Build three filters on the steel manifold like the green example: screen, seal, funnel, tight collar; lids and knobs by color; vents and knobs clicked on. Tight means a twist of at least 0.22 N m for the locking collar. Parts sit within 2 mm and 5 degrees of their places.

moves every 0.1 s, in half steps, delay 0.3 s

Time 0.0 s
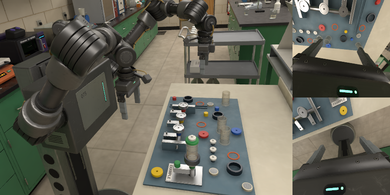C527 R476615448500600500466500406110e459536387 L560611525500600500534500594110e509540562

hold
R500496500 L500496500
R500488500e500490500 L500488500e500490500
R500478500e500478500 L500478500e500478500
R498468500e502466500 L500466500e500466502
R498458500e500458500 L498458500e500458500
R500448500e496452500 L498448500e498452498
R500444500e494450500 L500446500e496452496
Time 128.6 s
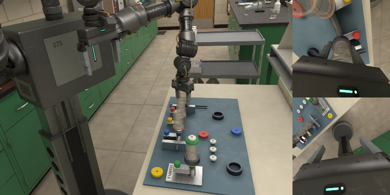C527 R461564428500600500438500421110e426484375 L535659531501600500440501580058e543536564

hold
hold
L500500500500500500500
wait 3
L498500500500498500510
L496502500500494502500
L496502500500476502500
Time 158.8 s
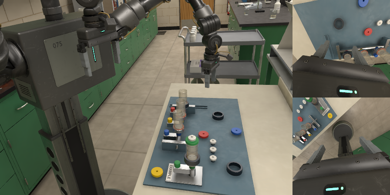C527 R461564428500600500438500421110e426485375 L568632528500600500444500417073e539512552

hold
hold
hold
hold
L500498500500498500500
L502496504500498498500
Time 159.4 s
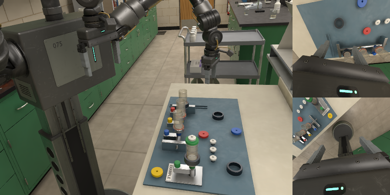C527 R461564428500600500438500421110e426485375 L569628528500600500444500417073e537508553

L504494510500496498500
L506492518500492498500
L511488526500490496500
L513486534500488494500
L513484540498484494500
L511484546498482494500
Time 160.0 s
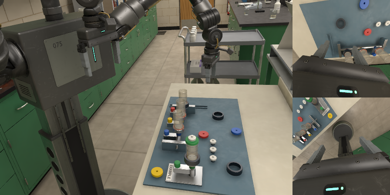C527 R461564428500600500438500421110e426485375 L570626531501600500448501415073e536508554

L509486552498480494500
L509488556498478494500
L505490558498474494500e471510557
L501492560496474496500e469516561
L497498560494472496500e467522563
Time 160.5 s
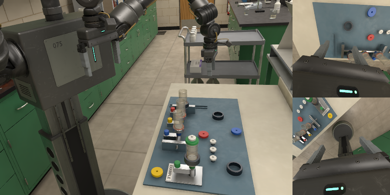C527 R461564428500600500438500421110e426485375 L573623543507600499461501408073e531507564

L493506556494472498500e469528561
L489516552494472500500e469536561
L485522546492472502500e471542557
L483530536492472502500e473548555
L481536526490474504500e477556550
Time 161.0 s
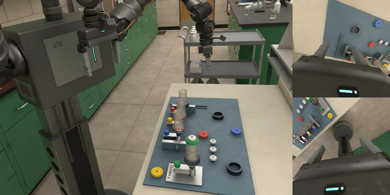C527 R461564428500600500438500421110e426485375 L572622558510599496485498401073e523511580

L478542516490476506500e481562544
L476548502488478508500e487566536
L478552488488482510500e493572530
L480552476488484510500e498574522
L483550464490486510500e506576512
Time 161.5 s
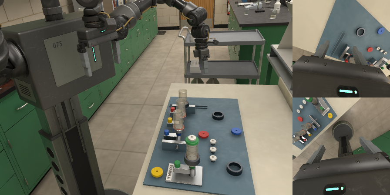C527 R461564428500600500438500421110e426485375 L568631565508599489509489401073e516524593

L487548454490490510500e514572500
L489544444490494512500e520568494
L493538438492496512500e526560485
L499530432494498510500e532554477
L501526434496502508500e533550471
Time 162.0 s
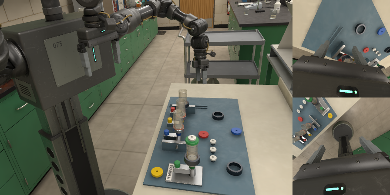C527 R461564428500600500438500421110e426485375 L563645557501598480522480405073e516543598

L505518436498504506500e533544469
Re506498498 L509512442502504504500e535530463
L513508448504506504500e537520461
L519500452506506502500e541510457
L523494456508508500500e539504455
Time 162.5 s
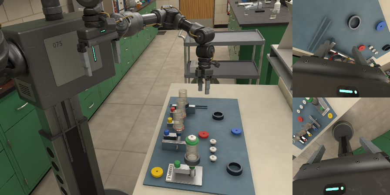C527 R461564428500600500438500421110e426485375 L563651540493597476524478405073e524557592

L523490468510508498500e535496459
L522488478512506496500e531492463
L526484481512506496500e525490465
L526482487510504496500e523488470
L526480489510504494500e517482474
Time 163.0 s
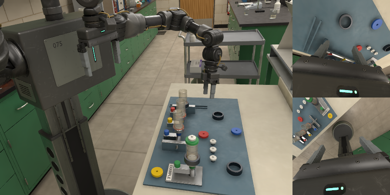C527 R461564428500600500438500421110e426485375 L568651530491598483518485403073e533559582

L526476491510504494500e519476474
L524478496510504494500e516482478
L522478498510502494500e512482480
L518478500510502496500e512482480
L518480500508502496500e512482484
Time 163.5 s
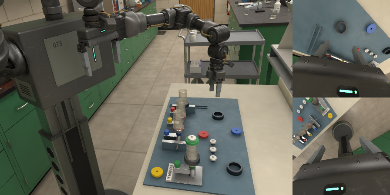C527 R461564428500600500438500421110e426485375 L575646527495600492514493401073e539555574

L514486502506502496500e506488488
L510488500e504488494
L506492500502500498500
L502496500
hold
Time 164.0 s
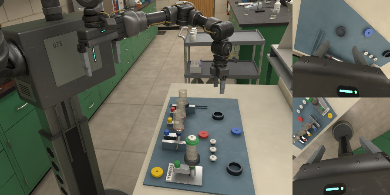C527 R461564428500600500438500421110e426485375 L580641527499600499512499401073e541551570

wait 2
L500512500500496500500
L500530500500490500500
L500558502502480500500
L500578500500472500500
L500592500500468500500
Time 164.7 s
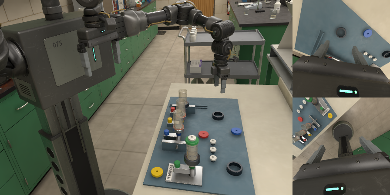C527 R461564428500600500438500421110e427485375 L580641527500600500513500401073e542550569

L500592500500468500500
L500582500500474498500
L498566500500482498500
L498544500500490500500
L500526500500494500500
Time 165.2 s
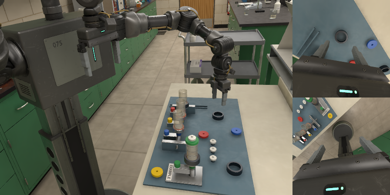C527 R461564428500600500438500421110e427485375 L580661528499600500536501407073e544559564

L500512500
hold
hold
hold
L500510500
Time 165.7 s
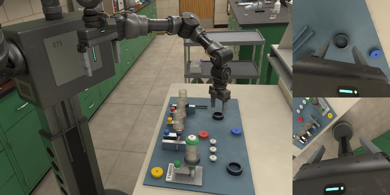C527 R461564428500600500438500421110e427485375 L580672528500600500545501411073e545565560

L500522500
L500530500
L500532500
L500526500e504508488
L498516500
L500506500
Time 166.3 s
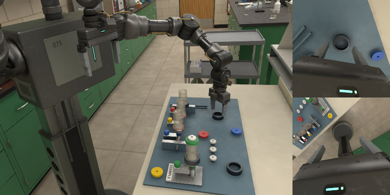C527 R461564428500600500438500421110e427485375 L580676527500600500545501411073e545567559

hold
L500500500
hold
hold
L500500500500500500474
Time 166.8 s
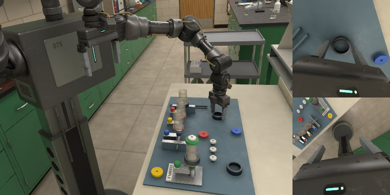C527 R461564428500600500438500421110e426485375 L580680528500600500545500411073e546569557

hold
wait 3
L500496500
L498484500
L496468498500498500500
L488444494500488500500
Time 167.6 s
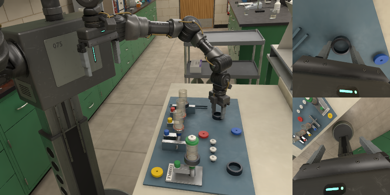C527 R461564428500600500438500421110e426485375 L580680528500600500545500411058e546569557

L476424488500478500500
L462416485500464500500
L450422479500454500500
L441432475500444502500
L437440473500440502500
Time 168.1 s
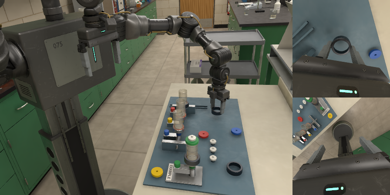C527 R462564428500600500438500421110e426485375 L578669526500600500552500414058e544563563

L435444473500438502500
L435444473500438502500e496478510
L433446471500438502500
L433446471500438502500
Re500500502 L433446471500438502500e504472492
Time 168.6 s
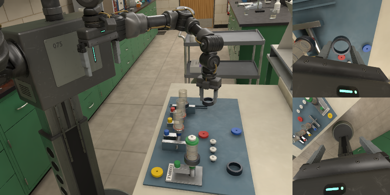C527 R461564428500600500438500421110e426485375 L563652521500600500586500448058e541557571

L435446471500436502500e508456486
L433446471500436502500e510452478
L431448471500438502500e511448472
L431456473500438502500e511452464
L435468473500438502500
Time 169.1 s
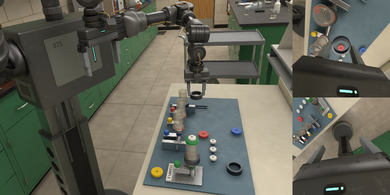C527 R461564428500600500438500421110e426485375 L547638513501600500600499501058e541550570

L446496479500448504500
L462518483500462502500
L478528490500480502500
L490522496500492500500
L498512500
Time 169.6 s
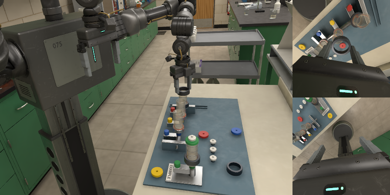C527 R461564428500600500438500421110e426485375 L531629507500600500586500552058e544541562

hold
hold
hold
hold
L500510502
